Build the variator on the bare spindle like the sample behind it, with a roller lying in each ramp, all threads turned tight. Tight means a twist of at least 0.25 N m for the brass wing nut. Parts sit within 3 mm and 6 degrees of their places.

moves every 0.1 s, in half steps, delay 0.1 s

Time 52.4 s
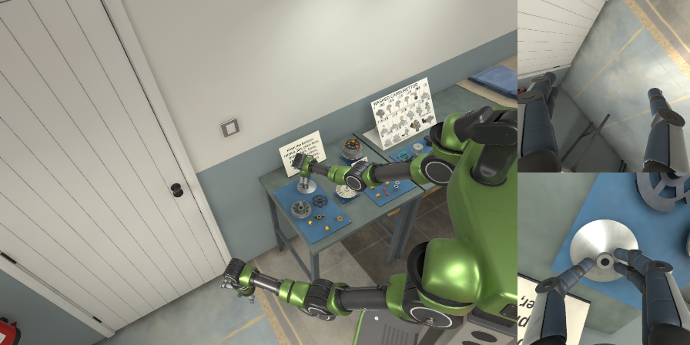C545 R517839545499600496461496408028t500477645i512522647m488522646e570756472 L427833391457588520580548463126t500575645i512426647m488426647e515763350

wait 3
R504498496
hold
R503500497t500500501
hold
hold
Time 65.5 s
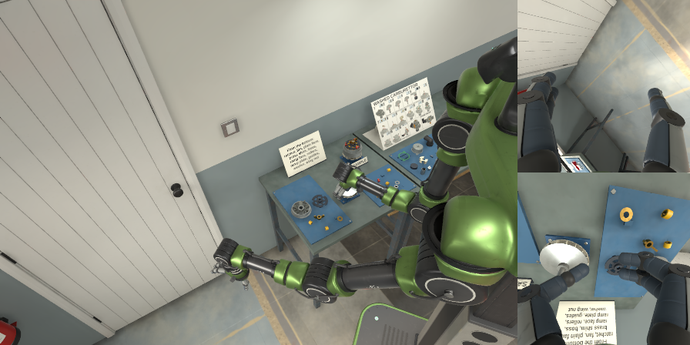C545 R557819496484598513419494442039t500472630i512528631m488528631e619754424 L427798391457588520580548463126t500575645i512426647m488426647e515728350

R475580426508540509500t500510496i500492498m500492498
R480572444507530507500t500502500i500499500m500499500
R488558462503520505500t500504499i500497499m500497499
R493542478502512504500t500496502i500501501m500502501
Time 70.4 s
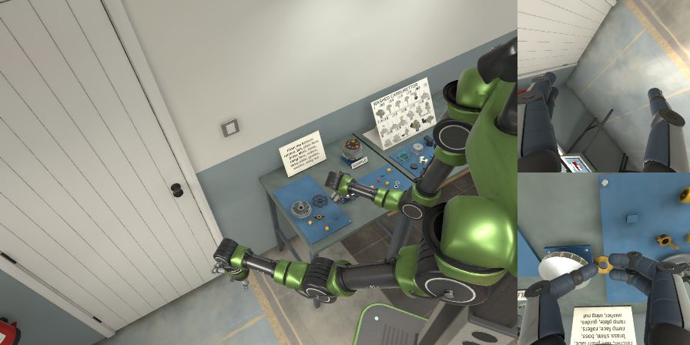C545 R557821505497599515413504452013t500484630i512514631m488514631e609752433 L427798391457588520580548463126t500575645i512426647m488426647e515728350

R521432591487500478500
R518444575489500482500
R513460555494500486500t500503498m500498499
R509472535495500490500
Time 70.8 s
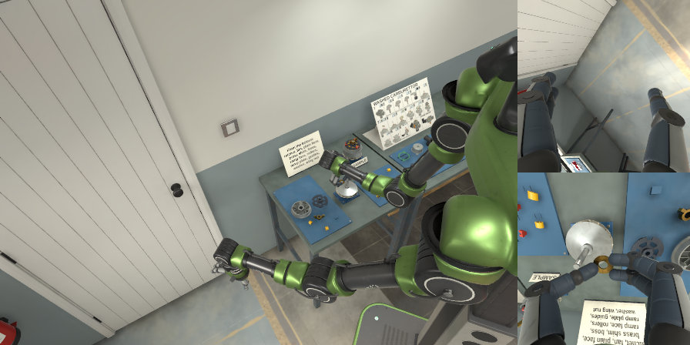C545 R561811520508599507413511451013t500484630i512514631m488514631e600749444 L427798391457588520580548463126t500575645i512426647m488426647e515728350

hold
R503492505
hold
hold
hold
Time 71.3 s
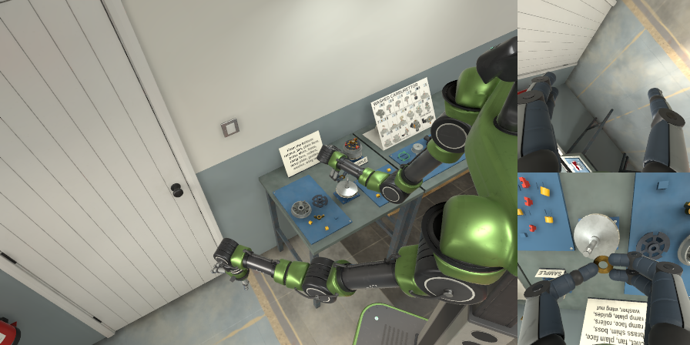C545 R561809522510599506414512451013t500484630i512514631m488514631e599748446 L427798391457588520580548463126t500575645i512426647m488426647e515728350

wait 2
R517502502499500499500
R532504507
R540508509496500499500
R537512509
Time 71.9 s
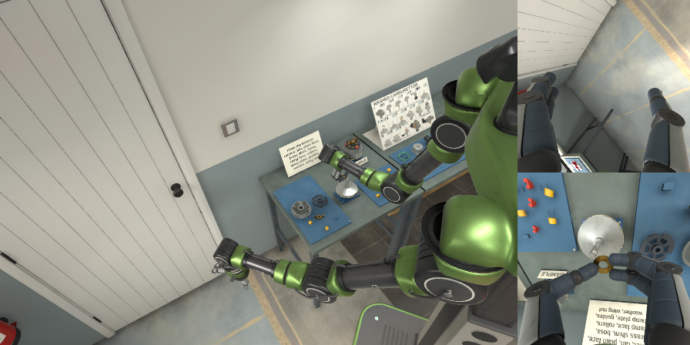C545 R565810523511599505414512451013t500484630i512514631m488514631e600748446 L427798391457588520580548463126t500575645i512426647m488426647e515728350

R524518506497500500500
R513522501
R503520500
R501518499
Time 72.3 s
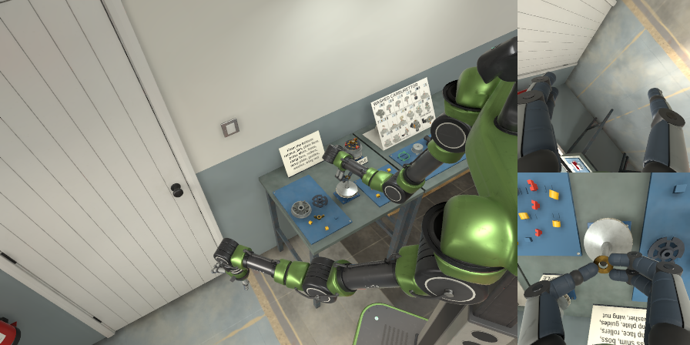C545 R568814524511599503414511451013t500484630i512514631m488514631e601748447 L427798391457588520580548463126t500575645i512426647m488426647e515728350

R501524499
R501536499
R501552499
R503564497
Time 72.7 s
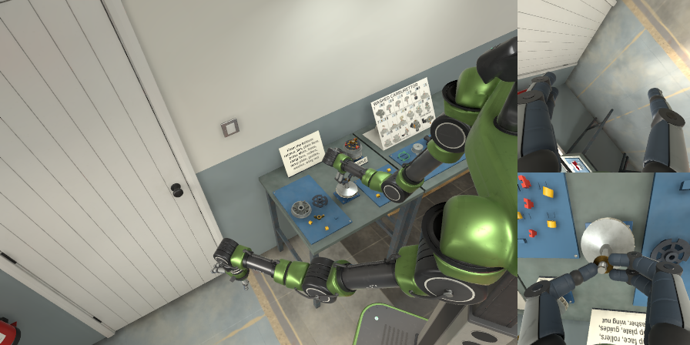C545 R568820524511599503414511451013t500484629i512514631m488514631e600748448 L427798391457588520580548463126t500575645i512426647m488426647e515728350

R503558497
R500542497
R500522497
hold
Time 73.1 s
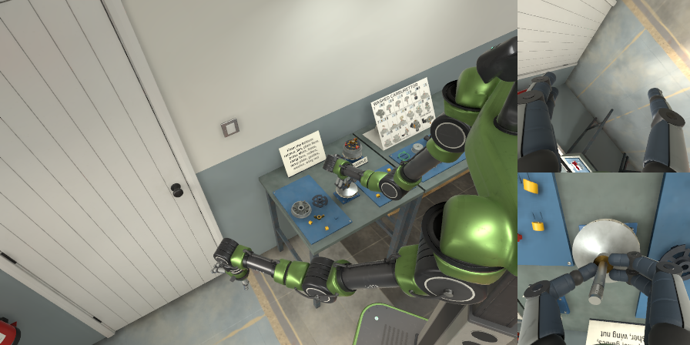C545 R568829524511599503414511451013t500484629i512514631m488514631e598747450 L427798391457588520580548463126t500575645i512426647m488426647e515728350

hold
hold
Rt500501500i500499499m500499500
Rt500500499i500499500m500499500
Rt500498500i500502500m500502500
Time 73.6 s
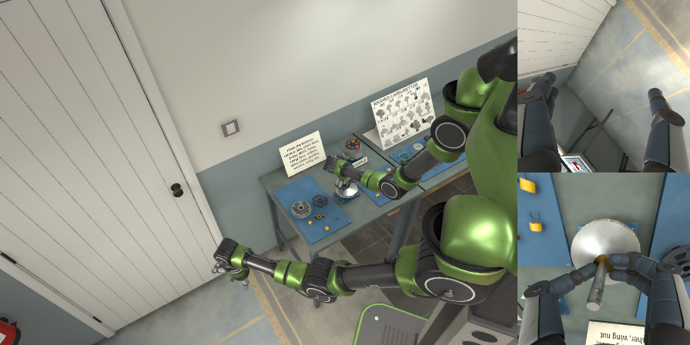C545 R568829524511599503414511451013t500484630i512514631m488514631e598747450 L427798391457588520580548463126t500575645i512426647m488426647e515728350

Rt500497500i500503500m500503500
Rt500496500i500505500m500505500
Rt500494500i500507500m500507500
Rt500496500m500506500
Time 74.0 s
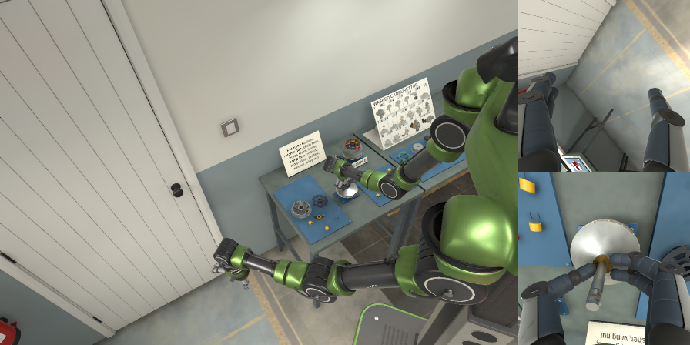C545 R568829524511599503414511451019t500481630i512517631m488517631e598747450 L427798391457588520580548463126t500575645i512426647m488426647e515728350

hold
Rt500499500
hold
R501488499
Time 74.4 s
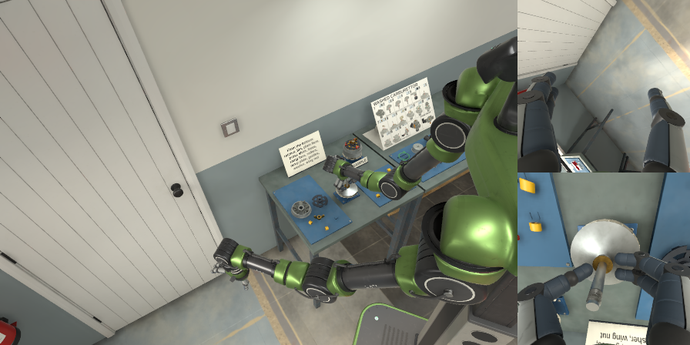C545 R568829524511599503414511451028t500477630i512522631m488522631e598747450 L427798391457588520580548463126t500575645i512426647m488426647e515728350

R501472499
R501452499
R503434497
R507424498
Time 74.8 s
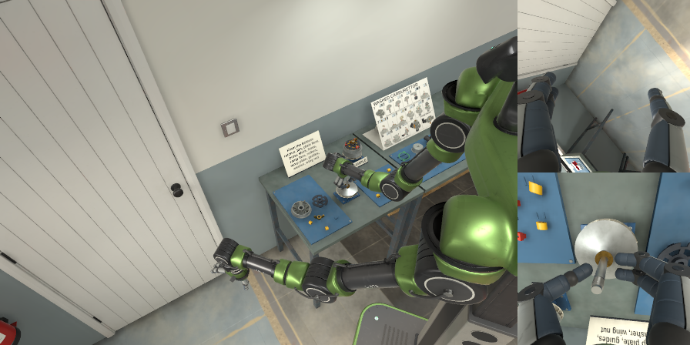C545 R568822524511599504414511451028t500477630i512522631m488522631e600748448 L427798391457588520580548463126t500575645i512426647m488426647e515728350

R513422498500498500500
R532434497499492501500
R562452496497482506500
R593478495495474509500
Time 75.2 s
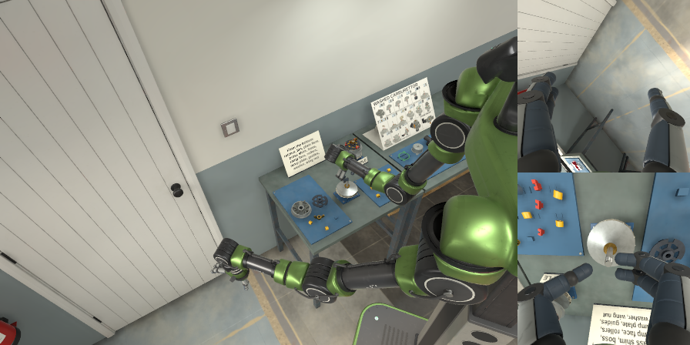C545 R573810524509599503416510446028t500477630i512522631m488522631e605750443 L427799391457588520580548463126t500575645i512426647m488426647e515728350

R617500495494466510500
R630520493494462510500
R633532492494460510500
R631542494492462509500
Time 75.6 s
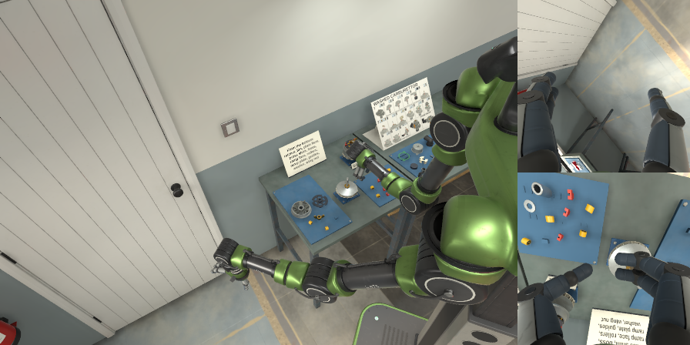C545 R595813523502600500430501429028t500477630i512522631m488522631e617753431 L428798391457588520580548463126t500575645i512426647m488426647e515728350

R627548496493462507500
R624554496493464507500
R620558495493464507500
R607558494493468505500
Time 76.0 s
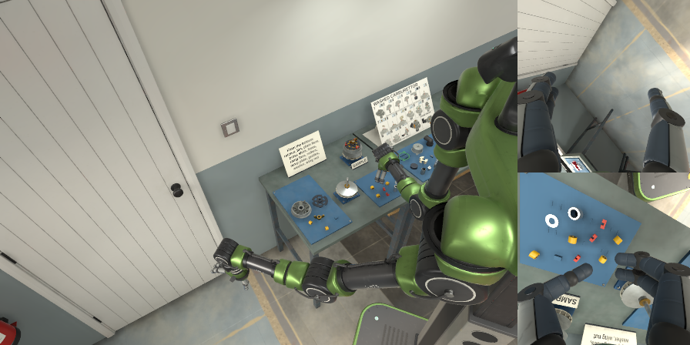C545 R617822522497600494448494415028t500477630i512522631m488522631e620753426 L427798391457588520580548463126t500575645i512426647m488426647e515728350

R590554495495474503500
R566546495496482502500
R542536498499488501500
R521524497
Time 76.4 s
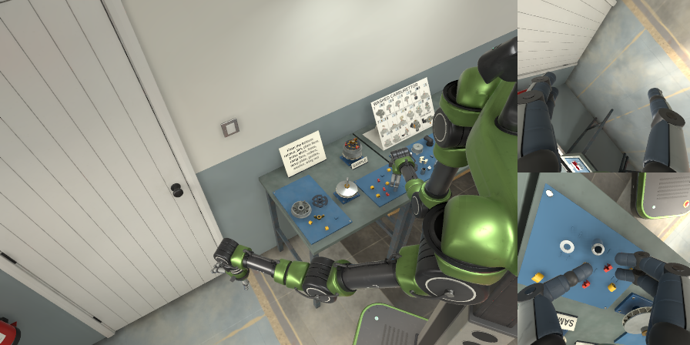C545 R631831522496599491460490409028t500477630i512522631m488522631e621753427 L427798391457588520580548463126t500575645i512426647m488426647e515728350

R508510497500498500500
R503502497
hold
hold
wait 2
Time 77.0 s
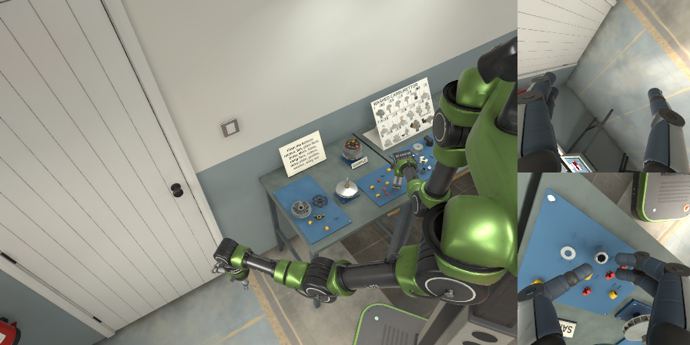C545 R631833522496599490461490409028t500477630i512522631m488522631e621753427 L427798391457588520580548463126t500575645i512426647m488426647e515728350

hold
R501510501
R503522503
R504534504
R504536501
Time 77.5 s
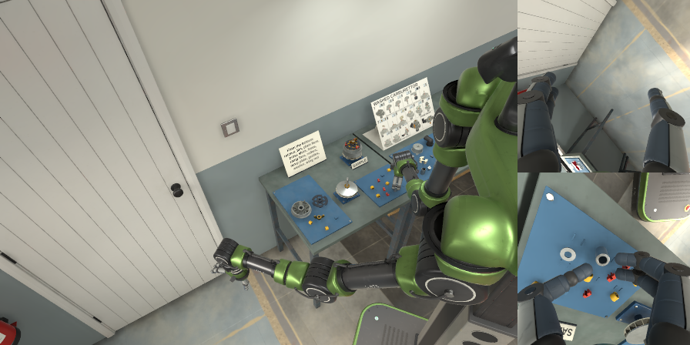C545 R632836522496599490461490409028t500477630i512522631m488522631e621753429 L427798391457588520580548463126t500575645i512426647m488426647e515728350

R503532500
R501524499
R501514499
hold
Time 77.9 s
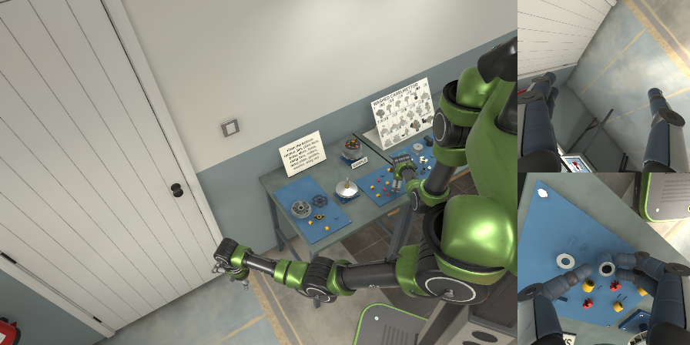C545 R632842523496599490461489409028t500477630i512522631m488522631e621753431 L427798391457588520580548463126t500575645i512426647m488426647e515728350

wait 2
Rt500505500i500495500m500495500
hold
Rt500505500i500495500m500495500
Rt500505500i500495500m500495500
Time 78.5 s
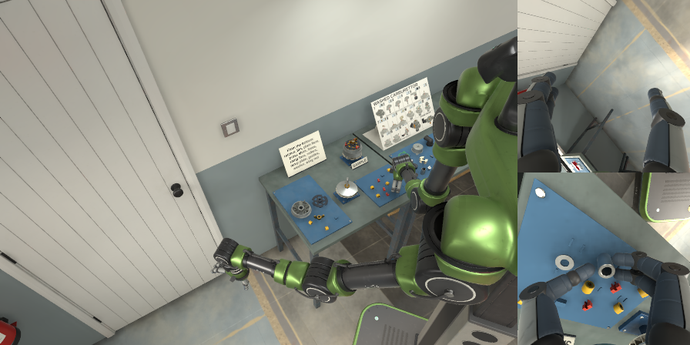C545 R632842522496599490461490409019t500481630i512518631m488518631e621753431 L427798391457588520580548463126t500575645i512426647m488426647e515728350

Rt500505500i500495500m500495500
Rt500505500i500495500m500495500
Rt500501500i500499500m500499500
Rt500502498i500498498m500499498
Rt500504497i500497498m500497498
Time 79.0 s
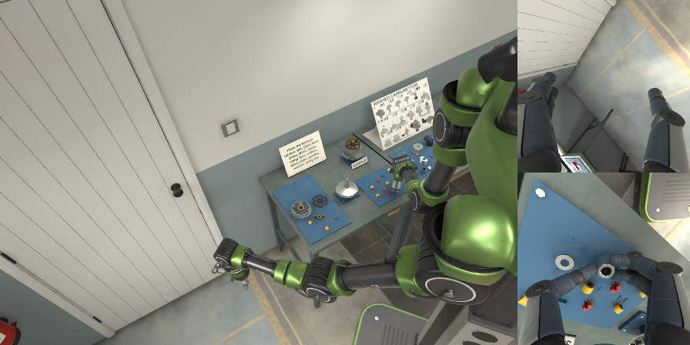C545 R632842522496599490461490409014t500484630i512515631m488515631e621753431 L427798391457588520580548463126t500575645i512426647m488426647e515728350

Rt500506496i500496497m500496497
R501494499i500496498m500496498
R501482499
R496470499
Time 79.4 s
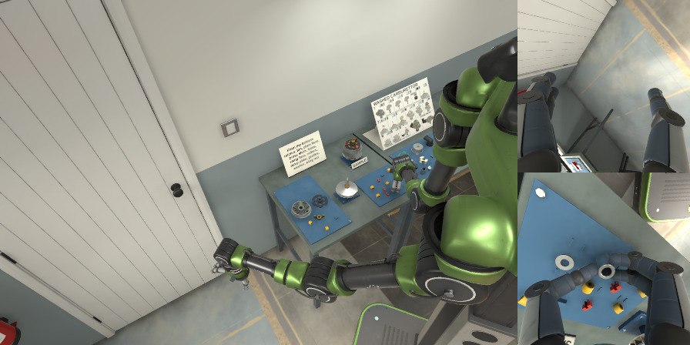C545 R632841522496599490461490409012t500485629i512515630m488514630e621753431 L427798391457588520580548463126t500575645i512426647m488426647e515728350

R486458501
R463450505
R436440512
R413436516
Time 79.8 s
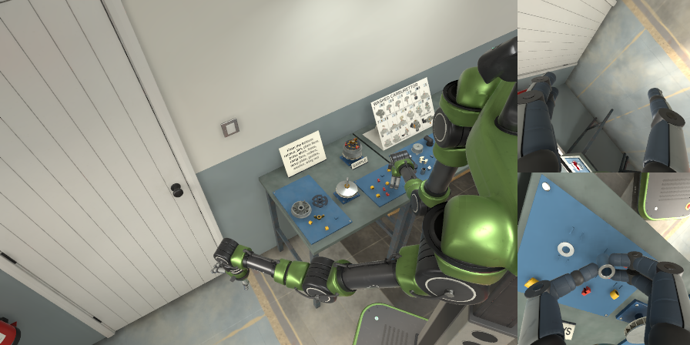C545 R626833524496599491461490409012t500485628i512515630m488514630e621753429 L427798391457588520580548463126t500575645i512426647m488426647e515728350

R398436519
R391438520
R388440521
R385440521
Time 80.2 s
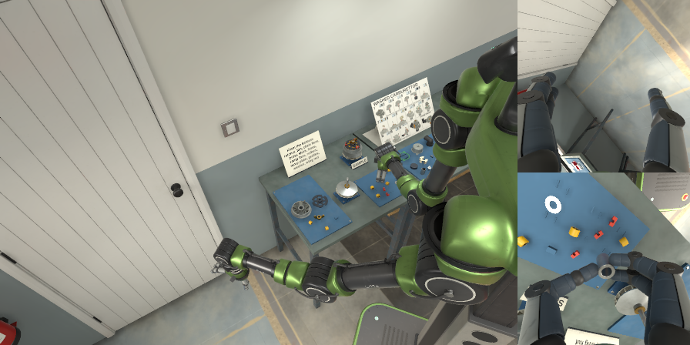C545 R607822528497600491461490409012t500486628i512515630m488514630e619753432 L427798391457588520580548463126t500575645i512426647m488426647e515728350

R386442519
R388444521
R388446521
R398452519
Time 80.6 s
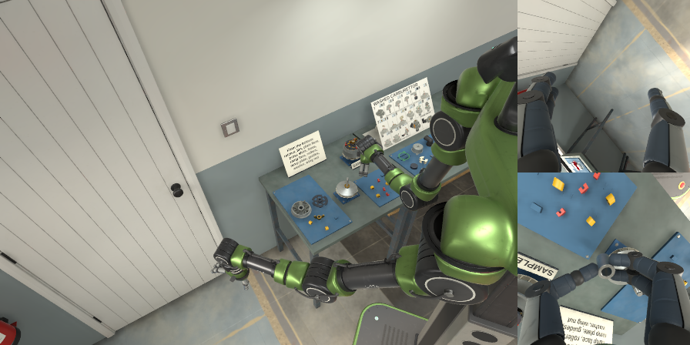C545 R586812532497600491461490409012t500486628i512515630m488514630e614752440 L427798391457588520580548463126t500575645i512426647m488426647e515728350

R410458516
R431468511
R454476507
R475484501
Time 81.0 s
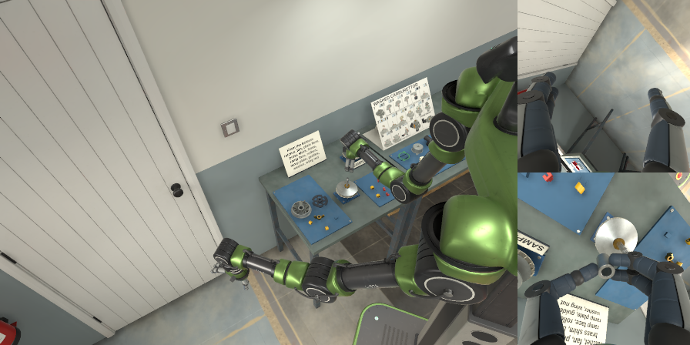C545 R572806534496599491461490409012t500486628i512515630m488514630e608749447 L427799391457588520580548463126t500575645i512426647m488426647e515728350

R490492499
hold
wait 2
Rt500504499i500495498
hold
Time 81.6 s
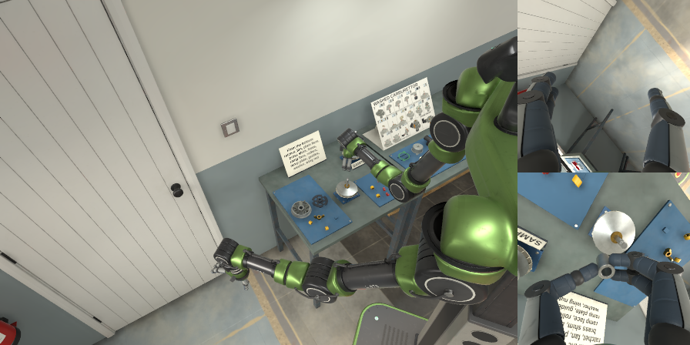C545 R571805534496599490461490409012t500486628i512515630m488514630e607749447 L427798391457588520580548463126t500575645i512426647m488426647e515728350

hold
R499498483499500501500
R497500468496500504500
R493504451495500506500
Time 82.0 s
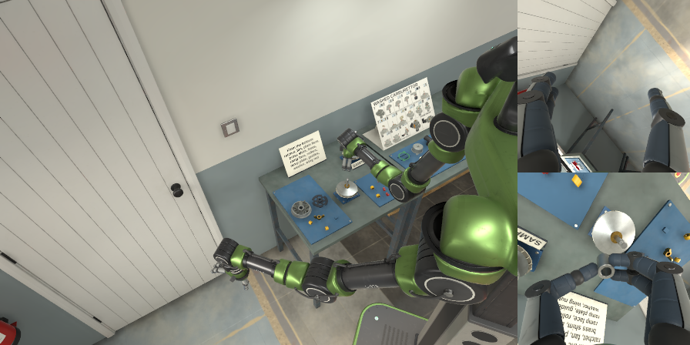C545 R570805533496599490461489409012t500485629i512515631m488514630e608750446 L427798391457588520580548463126t500575645i512426647m488426647e515728350

R494506447493500505500
R495512455
R497518473
R499520489499500501500
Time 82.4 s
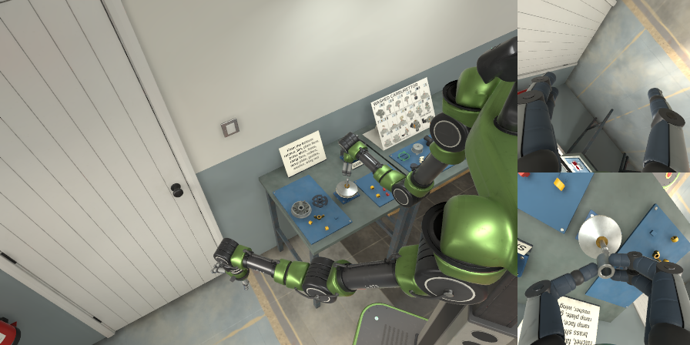C545 R569807525493599487461485409012t500485629i512515631m488514630e610751441 L427798391457588520580548463126t500575645i512426647m488426647e515728350

R501518496
R501516499
R501510499
R501504499
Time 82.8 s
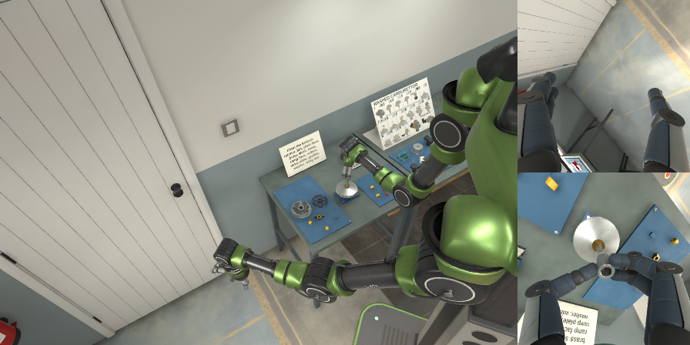C545 R569811524493599486461484409012t500485629i512515631m488514630e610751441 L427798391457588520580548463126t500575645i512426647m488426647e515728350

hold
hold
R501516499
R501534499
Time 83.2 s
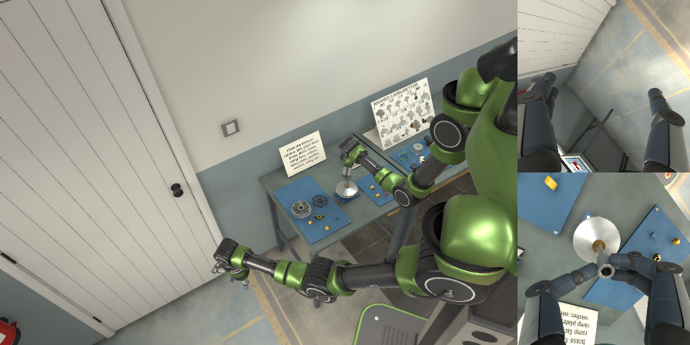C545 R569812524493599486461484409012t500485629i512515631m488514630e610751441 L427798391457588520580548463126t500575645i512426647m488426647e515728350

R503552497
R501560499
R500554497
R501540496
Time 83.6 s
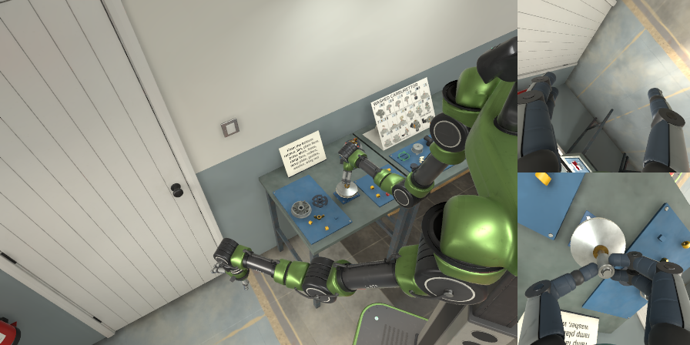C545 R569822524493599486461484409012t500485629i512515631m488514630e609751442 L427798391457588520580548463126t500575645i512426647m488426647e515728350

R503520497
hold
hold
hold
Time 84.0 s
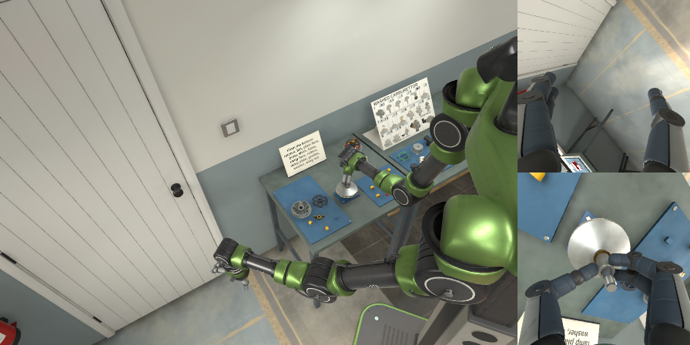C545 R569825524493599486461484409012t500485629i512515631m488514630e609751442 L427798391457588520580548463126t500575645i512426647m488426647e515728350

Ri500496498m500496499
Rt500500503i500502505m500500503
Rt500479516i500522516m500522516
Rt500454519i500545518m500546518
Rt500447513i500554511m500555512
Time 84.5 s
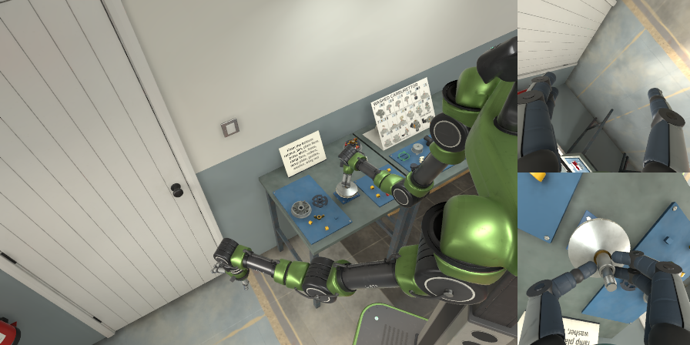C545 R569825524493599486461484409047t500468644i512533645m488532645e609751442 L427798391457588520580548463126t500575645i512426647m488426647e515728350

Rt500460503m500541502
Ri500521497
Rt500490497i500508497m500508497
Ri500503499m500503499
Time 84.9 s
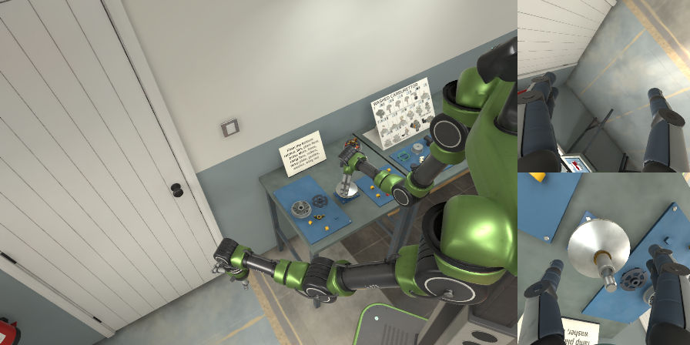C545 R569825524493599486461484409126t500428647i512572647m488572647e609751442 L427798391457588520580548463126t500575645i512426647m488426647e515728350

R501496499t500501498i500498499m500497499
R501482499t500511500i500488500m500488500
R500464497
R500444497t500503501i500498500m500498500
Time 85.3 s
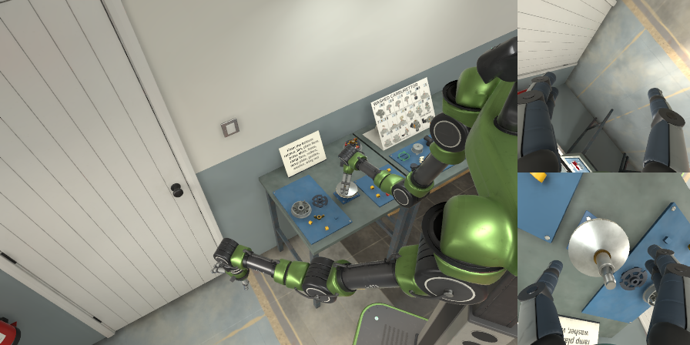C545 R569822524493599486461484409111t500435646i512564647m488563647e609751442 L427798391457588520580548463126t500575645i512426647m488426647e515728350

R500432497t500511501i500493501m500493501
R490436494500496500500t500501500i500499500m500499500
R475450489501492499500t500510501i500491501m500491501
R445474478504486498500t500497499i500500499m500501499
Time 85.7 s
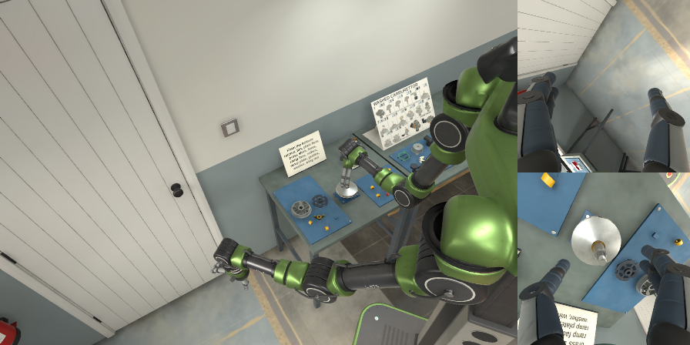C545 R567811523493599486463485408102t500440647i512560648m488560647e609751441 L427798391457588520580548463126t500575645i512426647m488426647e515728350

R418492469505480497500t500504500i500498500m500497500
R394508459507474498500t500496499i500503499m500503499
R383516454507472498500t500497499
R378524453508472500500
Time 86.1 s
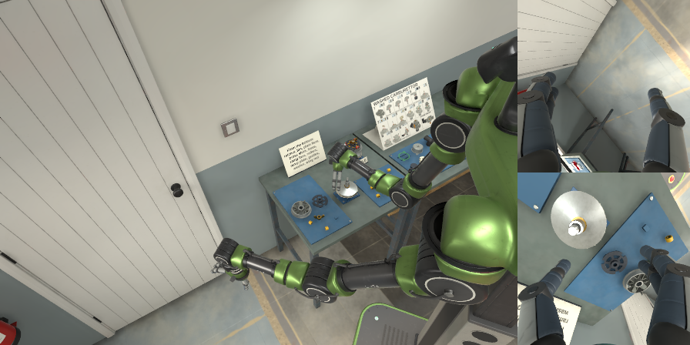C545 R550812517497599490476489403103t500440646i512560647m488559647e605750441 L427798391457588520580548463126t500575645i512426647m488426647e515728350

R378528453508470500500
R380532454508470500500
R383536454508470500500
R385538454508472500500
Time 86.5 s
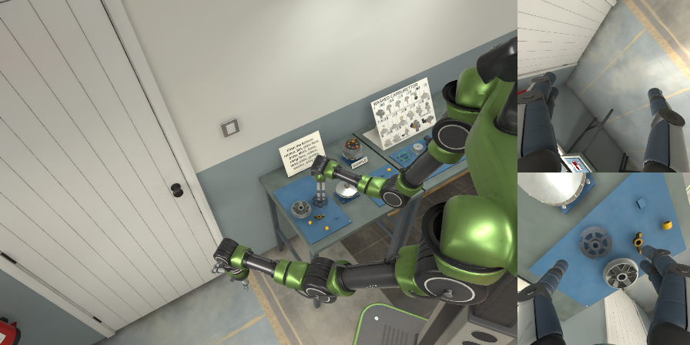C545 R528818510500600495495495400105t500438646i512561647m488560647e595748442 L427798391457588520580548463126t500575645i512426647m488426647e515728350

R391540457507474501500
R406540461507478501500
R425538470504482501500
R451532480503488503500
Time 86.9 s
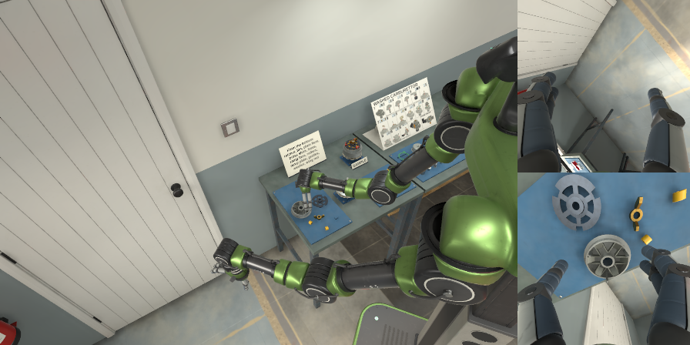C545 R510826503501600499509499400105t500438646i512561647m488560647e583743444 L427799391457588520580548463126t500575645i512426647m488426647e515728350

R474524487501492501500
R491514492
hold
hold
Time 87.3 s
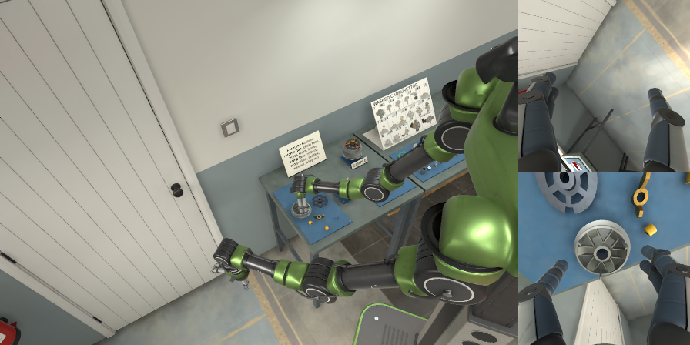C545 R506829501500600500513500401105t500438646i512561647m488560647e579740445 L427798391457588520580548463126t500575645i512426647m488426647e515728350

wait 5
R503498500
hold
hold
R503498500
hold
hold
R501510501501500501500
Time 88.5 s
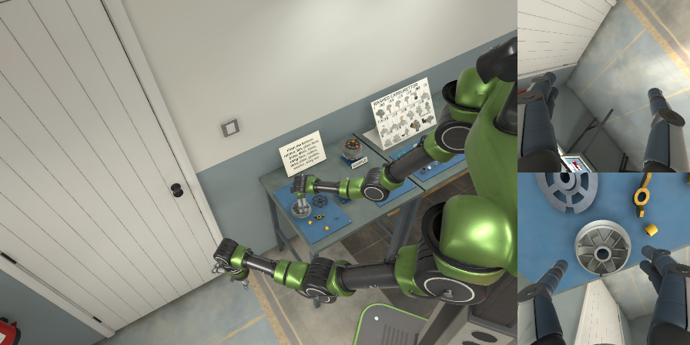C545 R506829502500600499513499401105t500438646i512561647m488560647e579740445 L427798391457588520580548463126t500575645i512426647m488426647e515728350

R500522503
R500532503
R501536501
R500532500
